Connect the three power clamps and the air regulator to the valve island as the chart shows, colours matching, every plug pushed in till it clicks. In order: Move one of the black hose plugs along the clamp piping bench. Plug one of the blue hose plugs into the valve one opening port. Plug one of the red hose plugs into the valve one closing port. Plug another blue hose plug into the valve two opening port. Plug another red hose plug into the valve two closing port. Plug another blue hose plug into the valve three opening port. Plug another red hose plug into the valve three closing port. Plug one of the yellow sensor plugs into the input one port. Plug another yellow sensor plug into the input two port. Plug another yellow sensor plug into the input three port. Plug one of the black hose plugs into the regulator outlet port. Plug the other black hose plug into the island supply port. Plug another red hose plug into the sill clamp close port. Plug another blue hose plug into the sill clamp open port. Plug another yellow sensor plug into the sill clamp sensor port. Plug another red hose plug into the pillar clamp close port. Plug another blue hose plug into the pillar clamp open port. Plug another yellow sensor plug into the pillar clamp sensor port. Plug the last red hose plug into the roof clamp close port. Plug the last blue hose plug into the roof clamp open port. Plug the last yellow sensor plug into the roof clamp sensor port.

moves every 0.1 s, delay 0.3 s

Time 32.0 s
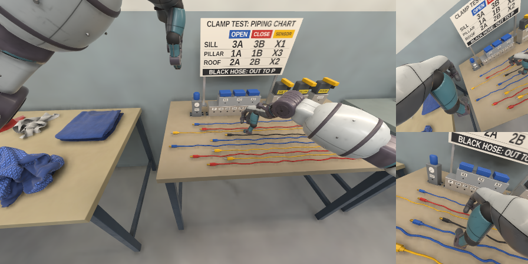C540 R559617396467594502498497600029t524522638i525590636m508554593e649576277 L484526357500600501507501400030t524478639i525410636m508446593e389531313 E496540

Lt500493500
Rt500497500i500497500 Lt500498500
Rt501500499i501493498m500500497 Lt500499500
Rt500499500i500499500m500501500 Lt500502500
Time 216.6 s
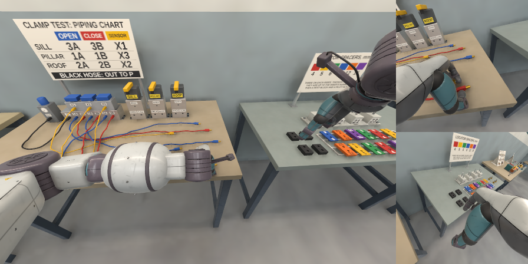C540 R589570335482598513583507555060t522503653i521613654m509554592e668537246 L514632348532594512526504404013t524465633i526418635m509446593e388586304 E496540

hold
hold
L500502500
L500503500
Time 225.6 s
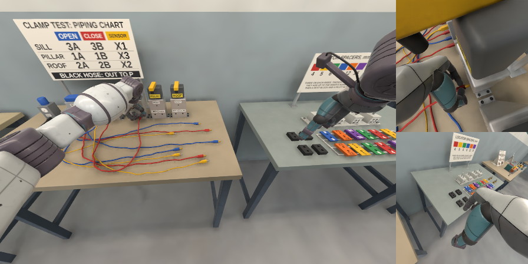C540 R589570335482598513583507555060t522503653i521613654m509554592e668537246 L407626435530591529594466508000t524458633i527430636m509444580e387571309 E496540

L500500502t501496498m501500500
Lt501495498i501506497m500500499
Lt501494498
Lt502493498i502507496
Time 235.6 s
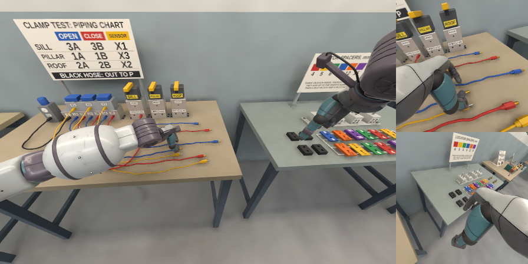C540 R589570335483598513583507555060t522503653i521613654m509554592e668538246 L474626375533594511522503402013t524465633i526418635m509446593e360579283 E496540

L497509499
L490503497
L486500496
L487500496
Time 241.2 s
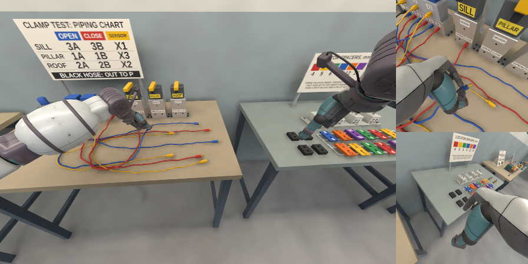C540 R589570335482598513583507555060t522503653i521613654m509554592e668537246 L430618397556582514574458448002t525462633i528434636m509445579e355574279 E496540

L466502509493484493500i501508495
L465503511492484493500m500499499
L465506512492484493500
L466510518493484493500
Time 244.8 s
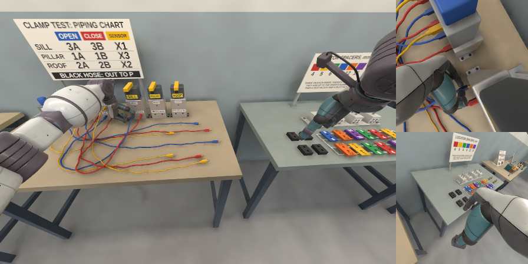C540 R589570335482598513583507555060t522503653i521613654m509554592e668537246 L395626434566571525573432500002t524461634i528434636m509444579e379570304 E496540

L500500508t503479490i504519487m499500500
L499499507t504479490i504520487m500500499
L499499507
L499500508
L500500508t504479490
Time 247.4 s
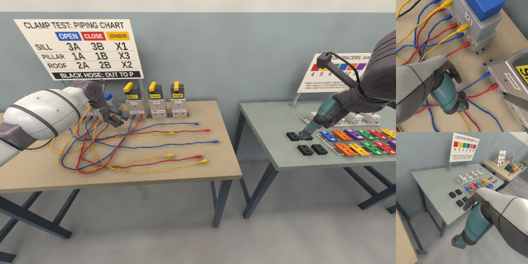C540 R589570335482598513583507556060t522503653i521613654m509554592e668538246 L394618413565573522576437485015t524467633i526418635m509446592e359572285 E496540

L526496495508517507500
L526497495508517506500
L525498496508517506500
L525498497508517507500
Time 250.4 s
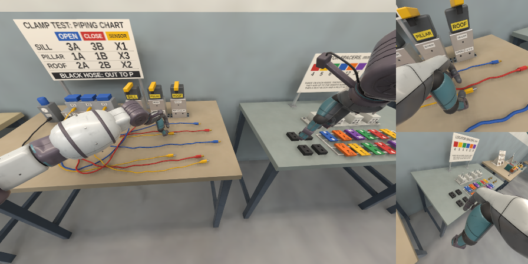C540 R589570335482598513583507555060t522503653i521613654m509554592e668538246 L456628404534594506508504400013t524465634i526418635m509446593e363580286 E496540

hold
hold
Lt500499500i500502500
Lt500496500i500505500
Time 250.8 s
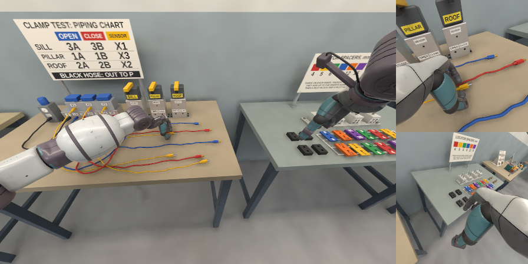C540 R589570335482598513583507555060t522503653i521613654m509554592e668538246 L458633404534594505504503400013t524465634i526418635m509446593e365581287 E496540

hold
Li500505500
Lt500498500i501505500
Li501505500
Lt500497500i501505500
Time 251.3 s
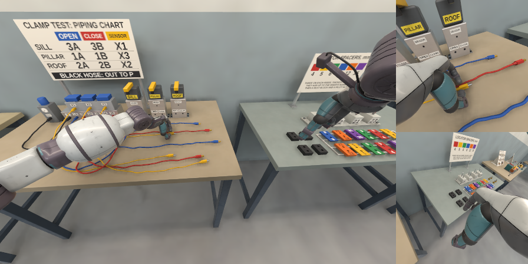C540 R589570335482598513583507555060t522503653i521613654m509554592e668538246 L458633404534594505504503400008t524462634i526422635m509446593e365582287 E496540

Lt500496500i500505500
Lt500496500i500505500
Lt500501499i500506499
Lt500498498i500503498
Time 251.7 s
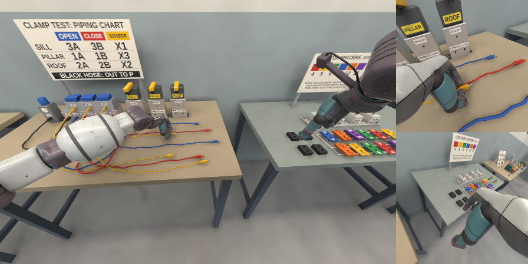C540 R589570335482598513583507555060t522503653i521613654m509554592e668538246 L458633404534594505504503400003t524460634i527428636m509446593e365582287 E496540

Lt500495498i501505497m500500498
Lt501493498i501504497m500501496
Li501505497
Lt500493497i501506497m500500496
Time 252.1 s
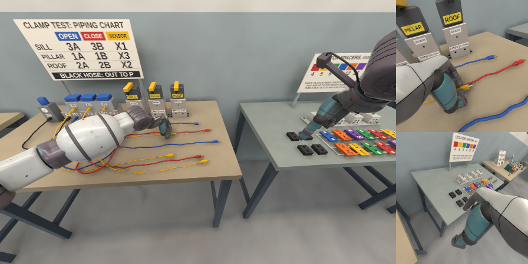C540 R589570335482598513583507555060t522503653i521613654m509554592e668538246 L458633404534594505504503400001t524460633i527431636m509446593e365581287 E496540

Lt500493497m500500496
Li501507496m500500496
Lt501492497i502508496m500500496
hold
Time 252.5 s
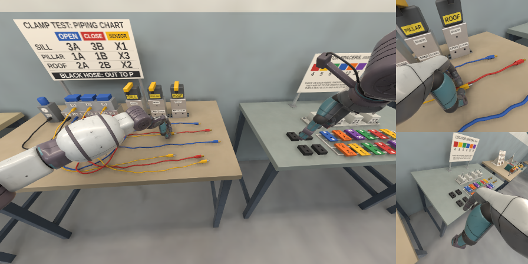C540 R589570335482598513583507555060t522503653i521613654m509554592e668538246 L458633404534594505504503400000t524458633i527430636m509446588e365581287 E496540

L500499500t501491497m500500496
L499492500t500493497m500500496
L497484499499498499500t500495498i500506497
L492476497496494496500t500496498i500505497m500499498
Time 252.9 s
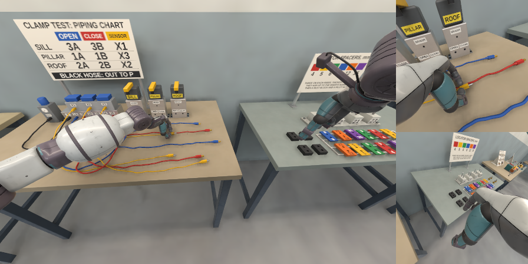C540 R589570335482598513583507555060t522503653i521613654m509554592e668538246 L458633404534594505504503400000t525458633i528430636m509446584e365581287 E496540

L488473494492489493500m500499500
L484474493491486492500
L482478493490486492500t500495498i501506497m500499500
L481482494490486491500t500494498e490490493
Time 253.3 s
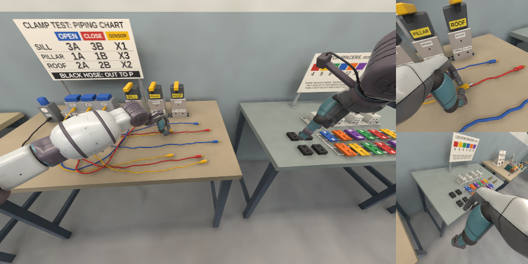C540 R589570335482598513583507555060t522503653i521613654m509554592e668538246 L456626403537593503510500401000t525458633i527430636m509445580e363580286 E496540

L481484494490486491500t500493497i501507496e490490493
L480486494490486492500m500500499
L479488495490486492500
L479490496491486492500t500494497
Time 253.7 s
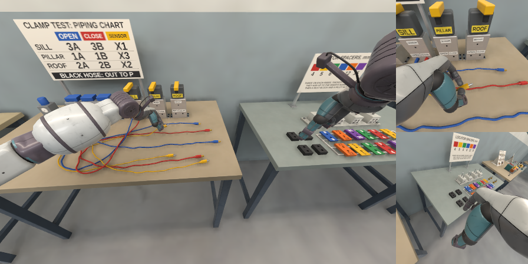C540 R589570335482598513583507555060t522503653i521613654m509554592e668538246 L449617400549587500529484406000t524458633i527430636m509444580e359576284 E496540

L480492497491486492500t500496498i501505497
L479493498490486492500m500500501
L479494500490486492500
L478495501491486492500
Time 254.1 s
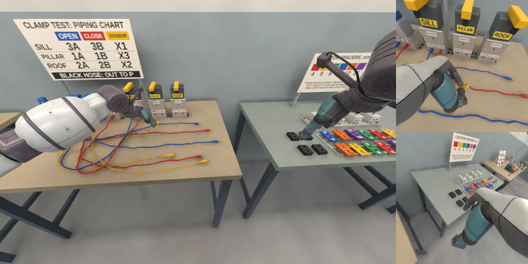C540 R589570335482598513583507555060t522503653i521613654m509554592e668538246 L441611398559581500545467417000t524458633i527430636m509444579e356574281 E496540

L479497502491486491500e495495495
L478496503490486491500
L478497503490486492500
L479499503491486492500
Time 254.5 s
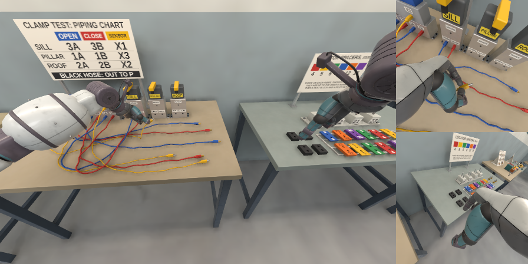C540 R589570335482598513583507555060t522503653i521613654m509554592e668538246 L433609398568573503555451433000t524458633i527430636m509444580e354573278 E496540

L479500504491486492500m500500501
L478499506491486492500
L478499507491487492500
L478500508490487492500t500494498i501506497m500500499
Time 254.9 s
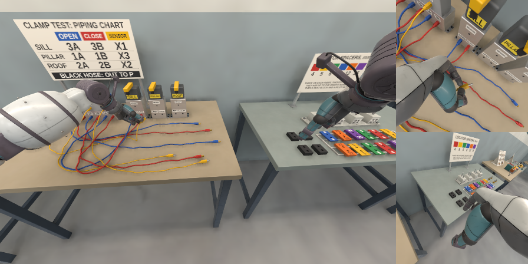C540 R589570335482598513583507555060t522503653i521613654m509554592e668538246 L424608399576564508560436452000t524458633i527430636m509444580e352572277 E496540

L478500509490486492500i501507497
L477500511491486492500t501493497i502508496m500500498
L477501513491486492500t501492497
L478502517491486492500i502509495
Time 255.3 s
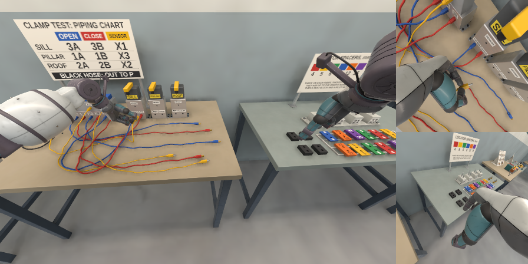C540 R589570335482598513583507555060t522503653i521613654m509554592e668538246 L415607403581556515558423474000t524458633i527430636m509444580e353572277 E496540

L481503522491486492500e512498516
L487507528493490495500e518497523
L492508532496494497500e522497527
L496506529
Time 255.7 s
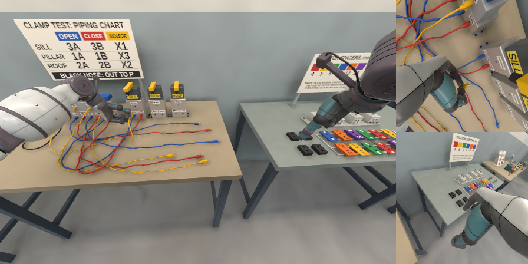C540 R589570335483598513583507555060t522503653i521613654m509554592e668538246 L406607409584549525551414496000t525457634i528430637m509444579e355572280 E496540

L498504521
L499500511
L500500503
Lt500494497i501507496
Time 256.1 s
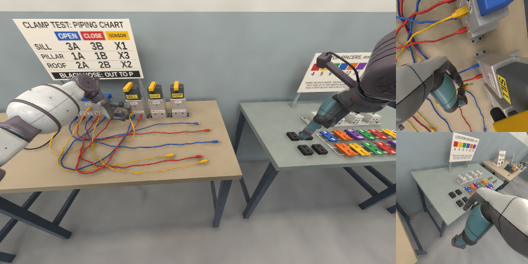C540 R589570335483598513583507555060t522503653i521613654m509554592e668537246 L403610421584546528547412504000t525457634i528430637m509444579e363571290 E496540

Lt500496498i500505497
Lm500500501
hold
Li501505497m500500502
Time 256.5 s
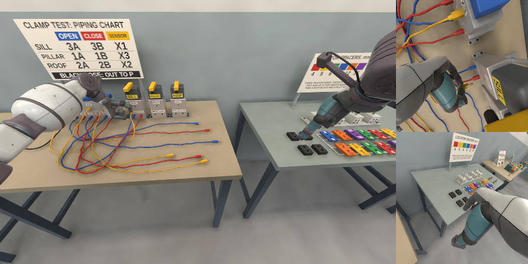C540 R589570335482598513583507555060t522503653i521613654m509554592e668537246 L403610423584547529547412504000t525457634i527430637m509444579e366570293 E496540

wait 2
L498500506501500500500
L497499512501501500500
L497499517501501500500
L499499519
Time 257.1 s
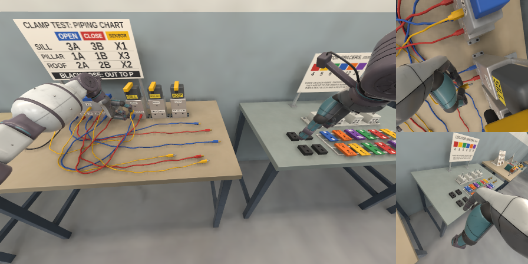C540 R589570335482598513583507555060t522503653i521613654m509554592e668538246 L403610423584547529548412504000t524458633i527430637m509444581e365571292 E496540

L499500517
L500500512t500495498i501506497m500500499
L499500509
L499500508
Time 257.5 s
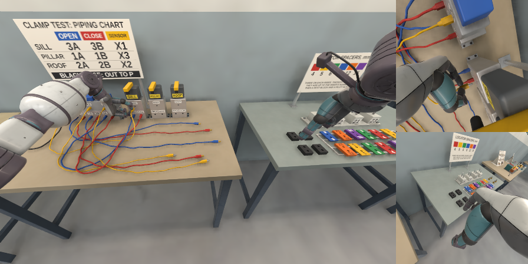C540 R589570335483598513583507555060t522503653i521613654m509554592e668537246 L402610429584546528547412503000t524458633i527430637m509444581e371569298 E496540

L499500506m500500499
L500500504t501495498
Lt501494498i501507496
Lt502493497
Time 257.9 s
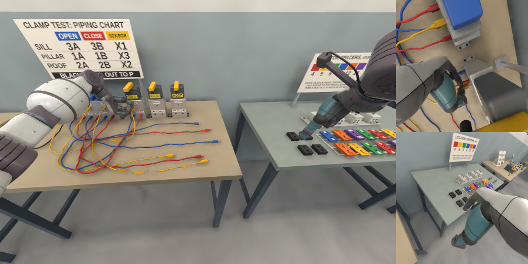C540 R589570335483598513583507555060t522503653i521613654m509554592e668537246 L401610433584546529547412503000t524458633i527430637m509444580e376567302 E496540

Lt502492497i502508495
Li502509495
L500500501t502490496i502511494
L500500503t502484492i503516490m500500501
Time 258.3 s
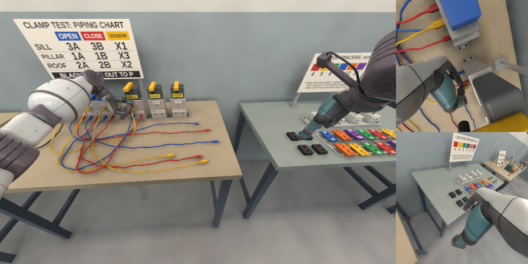C540 R589570335482598513583507555060t522503653i521613654m509554592e668538246 L401610434584546529548412503000t524458633i527430637m509444579e377567303 E496540

L500500506t503480490i504519487
L500500507i504520487m499500500
L499500508m500500499
L499500508
L499500509t505481490
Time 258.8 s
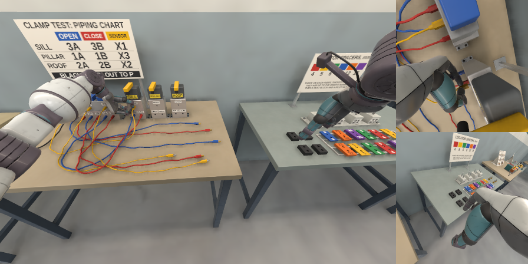C540 R589570335482598513583507555060t522503653i521613654m509554592e668538247 L401610435584546529548412503000t524457633i528430637m509444580e378567304 E496540

L499500508
L499500507
hold
hold
